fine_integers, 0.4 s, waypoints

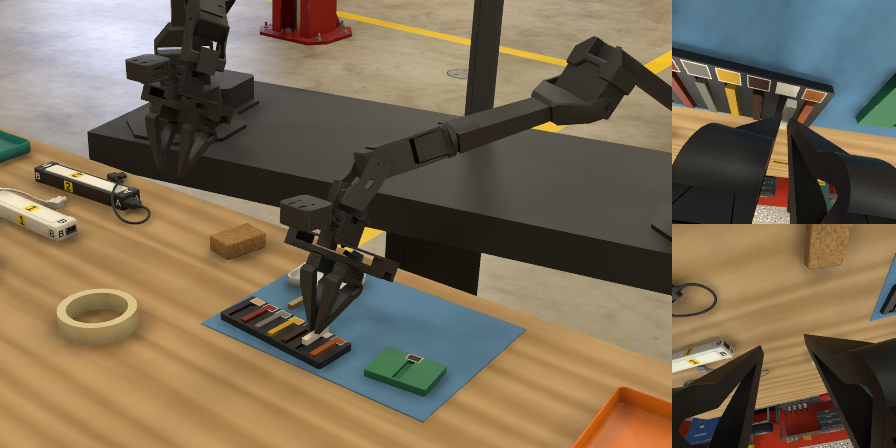R 425 -257 124, 41 -8 -91, 23 97 2, 40. L 585 53 36, 50 -11 -86, 28 96 5, 7. Camera 1523 501 657, -82 -37 -43, -43 90 3
42543,-25665,12411,3161,26899,-406,3970,58467,5259,3623,3864,25758,-424,670

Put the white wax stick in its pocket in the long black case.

42548,-25657,12408,3150,26984,-513,3952,58577,5130,3304,3792,25716,-352,176
